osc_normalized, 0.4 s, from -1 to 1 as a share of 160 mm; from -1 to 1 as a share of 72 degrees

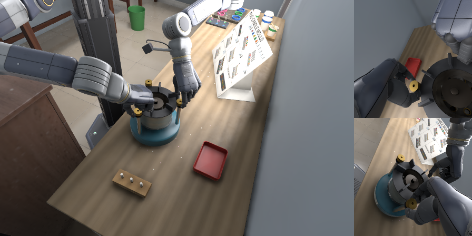R 460 -61 168, 0 0 -100, -19 98 0, 10, tips 16 29 124, 15 65 125, 6 45 63, -10 43 56, -22 42 51. L 490 86 169, 0 0 -100, -99 16 0, 12, tips 15 -28 124, 15 -64 125, 7 -45 62, -10 -43 56, -22 -42 51. Base. Camera 847 -221 649, -48 41 -77, 55 83 10

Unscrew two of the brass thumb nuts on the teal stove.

[-0.001, -0.003, 0.000, 0.000, 0.002, 0.474, 1.00, 0.000, 0.000, 0.000, 0.000, 0.000, 0.000, 0.000, 0.000, 0.000, 0.000, 0.000, 0.000, 0.000, 0.000, 0.000, 0.000, 0.001, 0.003, -0.002, -0.001, 0.473, 1.00, 0.000, -0.036, -0.014, 0.006, 0.031, -0.016, 0.000, 0.000, 0.000, 0.000, 0.000, 0.000, 0.000, 0.000, 0.000, 0.000, 0.000, 0.000]
